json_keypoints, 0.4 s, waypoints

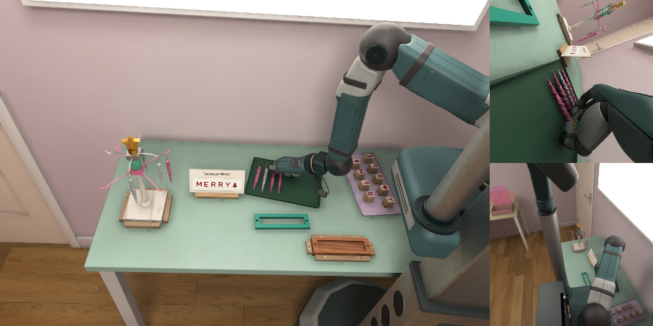R 310 437 8, 46 16 -87, 5 98 21, 6, tips 18 31 107, 18 62 108, 7 43 74. Base. Camera -490 537 872, 69 2 -72, 9 -99 6
{"arm": {"points": [254.6, 418.2, 112.8, 309.7, 424.6, 5.6, 311.0, 450.4, 11.0], "thumb": [17.7, 31.4, 106.9], "index": [17.9, 62.4, 108.0], "middle": [6.6, 43.2, 73.7]}, "base": [0.0, 0.0, 0.000]}

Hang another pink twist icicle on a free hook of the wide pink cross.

{"arm": {"points": [254.7, 417.7, 110.6, 310.0, 424.7, 3.6, 311.2, 449.0, 8.7], "thumb": [17.6, 34.2, 106.7], "index": [18.4, 59.9, 108.0], "middle": [6.6, 43.6, 73.0]}, "base": [-0.1, 0.0, 0.000]}
